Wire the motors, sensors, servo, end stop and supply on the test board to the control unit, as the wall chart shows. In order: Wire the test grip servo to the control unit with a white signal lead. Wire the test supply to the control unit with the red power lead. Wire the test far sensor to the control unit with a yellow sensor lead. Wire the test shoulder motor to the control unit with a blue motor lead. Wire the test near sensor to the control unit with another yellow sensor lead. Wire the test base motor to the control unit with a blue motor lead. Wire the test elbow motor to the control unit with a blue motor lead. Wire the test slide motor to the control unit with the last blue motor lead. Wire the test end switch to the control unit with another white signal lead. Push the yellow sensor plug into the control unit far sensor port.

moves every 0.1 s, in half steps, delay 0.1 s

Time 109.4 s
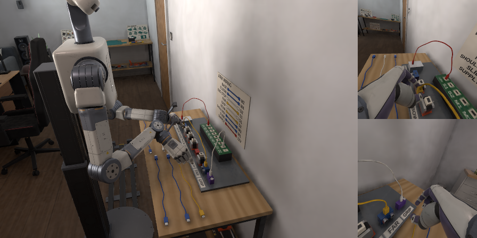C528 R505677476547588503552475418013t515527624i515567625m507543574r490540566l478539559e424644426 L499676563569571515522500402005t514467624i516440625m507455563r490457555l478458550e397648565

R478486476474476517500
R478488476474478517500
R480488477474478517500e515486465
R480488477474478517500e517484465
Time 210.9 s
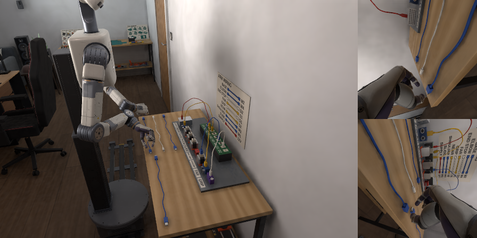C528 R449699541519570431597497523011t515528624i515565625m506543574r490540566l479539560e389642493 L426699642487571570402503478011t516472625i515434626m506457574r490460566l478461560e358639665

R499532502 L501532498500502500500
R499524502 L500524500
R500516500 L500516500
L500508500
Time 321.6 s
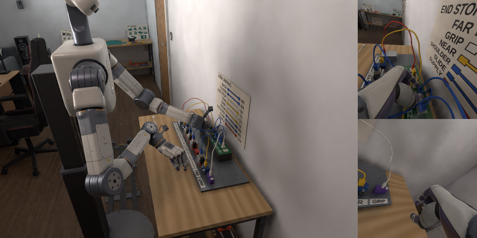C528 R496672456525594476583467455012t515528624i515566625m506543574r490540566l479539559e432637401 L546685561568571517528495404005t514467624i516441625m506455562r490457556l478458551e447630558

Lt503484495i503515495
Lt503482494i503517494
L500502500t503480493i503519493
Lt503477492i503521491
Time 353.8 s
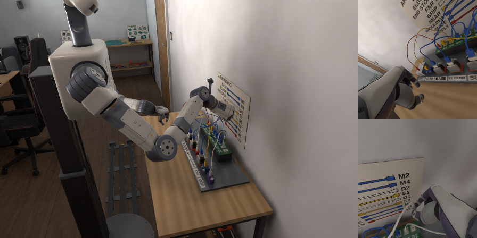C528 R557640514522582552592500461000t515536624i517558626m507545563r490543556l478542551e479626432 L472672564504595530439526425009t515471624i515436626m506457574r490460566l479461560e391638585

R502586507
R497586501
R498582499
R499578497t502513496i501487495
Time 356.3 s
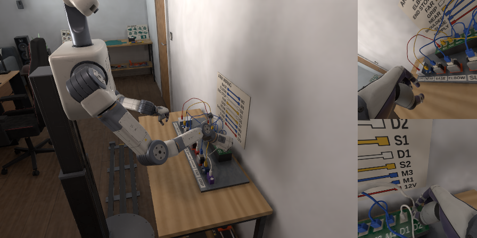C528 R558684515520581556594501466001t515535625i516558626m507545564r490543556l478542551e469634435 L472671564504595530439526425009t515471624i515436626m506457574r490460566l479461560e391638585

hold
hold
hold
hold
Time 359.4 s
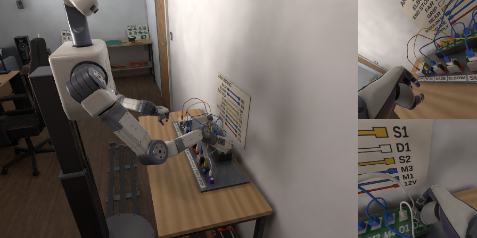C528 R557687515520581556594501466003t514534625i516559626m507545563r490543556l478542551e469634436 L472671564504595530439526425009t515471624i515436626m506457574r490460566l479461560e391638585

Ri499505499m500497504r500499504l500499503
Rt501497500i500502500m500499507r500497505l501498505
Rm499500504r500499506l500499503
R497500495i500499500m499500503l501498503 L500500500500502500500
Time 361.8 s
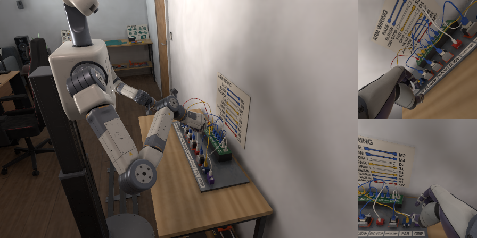C528 R517638485511591540599491493009t515530624i515564626m507544575r490541566l479539559e463624391 L474667565506595532402512482009t515471624i515436626m506457574r490460566l479461560e390620607

R481502486475468494500 L502496501502526507500
R483502488475468494500 L501496503502524507500
R483502488476468495500 L501494503502524507500
R481504488476468495500 L502494501502524507500
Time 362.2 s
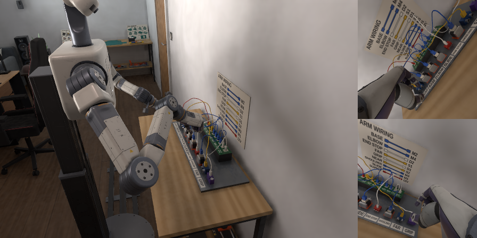C528 R513639482508596526598488517009t515530624i515564626m507544575r490541566l479539559e465618387 L474666565507595532400507499009t515471624i515436626m506457574r490460566l479461560e391615611

R482506484476468495500 L502494501502524507500
R481512480474468496500 L501494503502524507500
R481520473474468496500 L501494503502524507500
R484528464476468495500 L504496501502524507500
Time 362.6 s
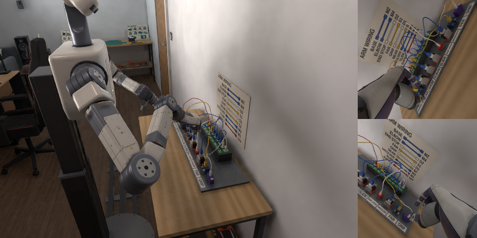C528 R509640478507599511591489540009t515530624i515564626m507544575r490541566l479539559e467613383 L475665565507594532401502516009t515471624i515436626m506457574r490460566l479461560e392609615

R485538454476468495500 L504494501500524508500
R483544447476468495500 L502494501500524508500
R484548443476468495500 L502494501502524507500
R484550443476468495500 L501496503502524507500
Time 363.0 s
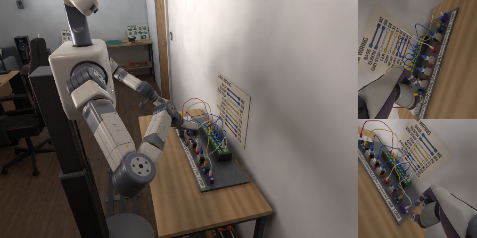C528 R506647469510599496580494560009t515530624i515564626m507544575r490541566l479539559e464606375 L475664565508595531405497532009t515471624i515436626m506457574r490460566l479461560e393604619

R484550443475468494500 L501496503502522507500
R484548445476470495500 L501496503500520506500
R485544447478472495500 L502496501501516504500
R488536457482478497500 L502498501501512503500
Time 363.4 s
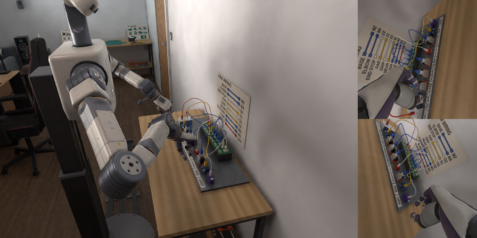C528 R503657457517597482564503577009t515530624i515564626m507544575r490541566l479539559e459599367 L475663566508595532412492546009t515471624i515436626m506457574r490460566l479461560e394600621

R492526470488484498500 L500498500501508503500
R497514484494492498500
R498506493498496499500
hold
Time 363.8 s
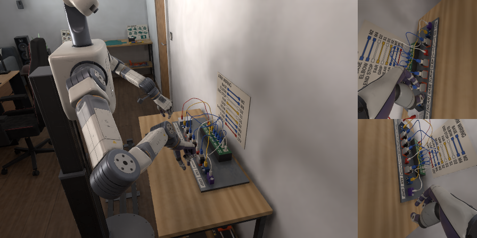C528 R502662450521595475555509583009t515530624i515564626m507544575r490541566l479539559e457596364 L476663566509594532415491551009t515471624i515436626m506457574r490460566l479461560e395598622

hold
L502498501496494499500t500502500i500497500
L506494500495488496500
L510490501492478493500e498504499
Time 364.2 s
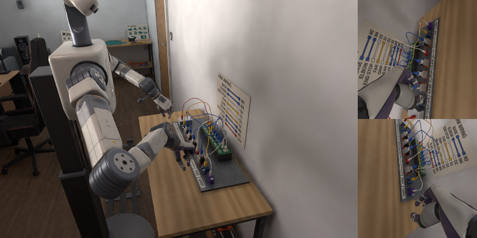C528 R502663450522595476554509583009t515530624i515564626m507544575r490541566l479539559e456595364 L476663566508595531414491550010t515471624i515436626m506457574r490460566l479461560e395598622

L512488502488470490500e497508497
L514486502487464488500e494514494
L514486502487462488500
L514486502487462488500
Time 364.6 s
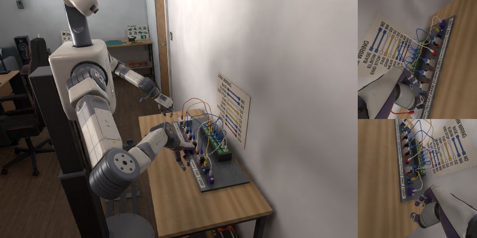C528 R502663450521595476554509583009t515530624i515564626m507544575r490541566l479539559e456596364 L478660566509596526406500534013t515473624i515434626m506457574r490460566l479461560e394600621

L514486502487464488500
L514486502487464488500
L514484502487464488500
L514484502486462490500
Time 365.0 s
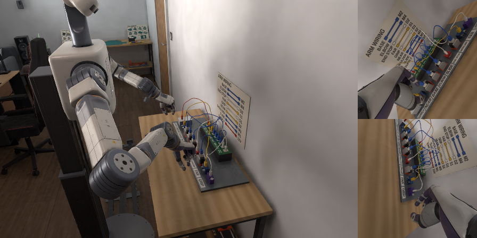C528 R502663450521595476554509583009t515530624i515564626m507544575r490541566l479539559e456595364 L481658566511597519401510509013t515473624i515434626m506457574r490460566l479461560e393604618

L515486500486464490500
L514486502489464488500
L514486502489464488500
L514486502487462488500e508536473
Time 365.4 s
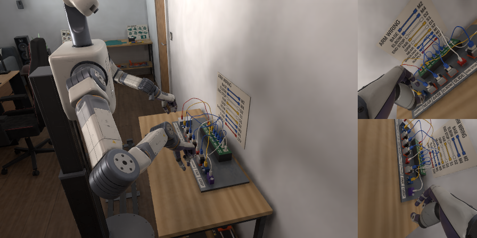C528 R502663450521595476554509583009t515530624i515564626m507544575r490541566l479539559e456595364 L484655566515598514403517482013t515473624i515434626m506457574r490460566l479461560e393611614

L512486502486464490500
L514486502487464488500
L515486500487464488500
L515488500487462488500
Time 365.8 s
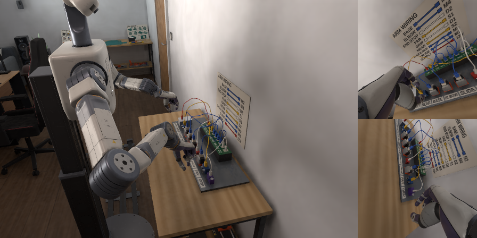C528 R502663450521595476554509583009t515530624i515564626m507544575r490541566l479539559e456595364 L487652567520598509412522457013t515473624i515434626m506457574r490460566l479461560e394618609

L515486500486462490500
L515488500486464490500
L516490501487464488500
L520494502489462488500e528534458
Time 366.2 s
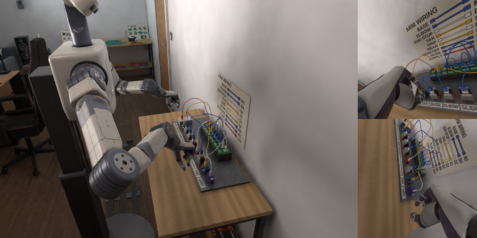C528 R502663450521595476554509583009t515530624i515564626m507544575r490541566l479539559e456595364 L490649567526596505428523434013t515473624i515434626m506457574r490460566l479461560e397627601

L523498501488462490500
L528502498486464490500
L530504499487464488500
L530506499487462488500
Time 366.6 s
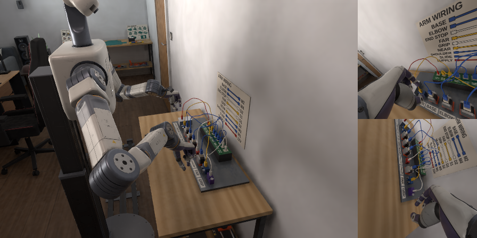C528 R502663450521595475554509583009t515530624i515564626m507544575r490541566l479539559e456595364 L494648567532595504449521416013t515473624i515434626m506457574r490460566l479461560e403633592

L530506499487462488500
L530506499487464488500
L530504499487464488500
L530504499486464490500e540514454
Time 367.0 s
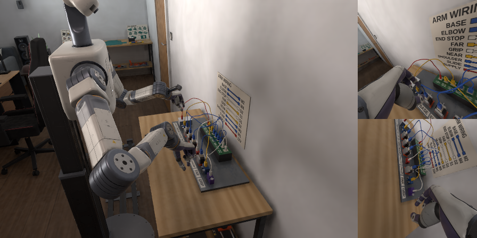C528 R502663450521595475554509583009t515530624i515564626m507544575r490541566l479539559e456595364 L501649567539592505474516405013t515473624i515434626m506457574r490460566l479461560e409639581

L530506499486464490500e541510454
L532506499487464488500
L534508498487462488500e536510438
L544518501488464490500e540506437
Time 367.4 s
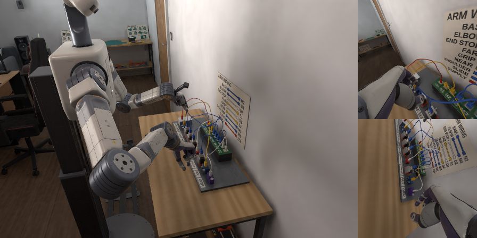C528 R502663450521595475554509583009t515530624i515564626m507544575r490541566l479539559e456596364 L507650567545589507500508400013t515473624i515434626m506457574r490460566l479461560e416642571

L557532505490468491500
L569546513494480494500
L574556517495490496500
L571558520
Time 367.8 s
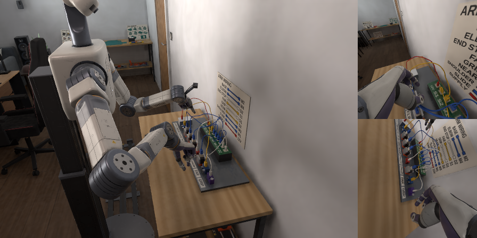C528 R502663450522595476554509583009t515530624i515564626m507544575r490541566l479539559e456595364 L518656568548587511521501402013t515473624i515434626m506457574r490460566l479461560e425642561

L564556522
L555552525498500499500
L547548525496502499500e529486509
L540544527494502498500e525484520
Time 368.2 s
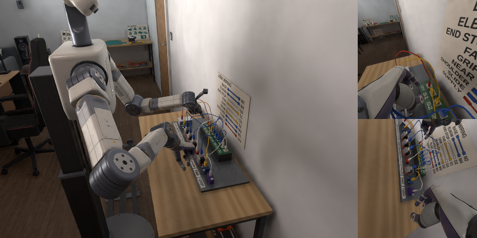C528 R502663450521595475554509583009t515530624i515564626m507544575r490541566l479539559e456595364 L531667572548587510523499403013t515473624i515434626m506457574r490460566l479461560e433639558

L533540527492502498500e521486521
L528532523492500498500
L522526517494500498500
L516516509496500499500
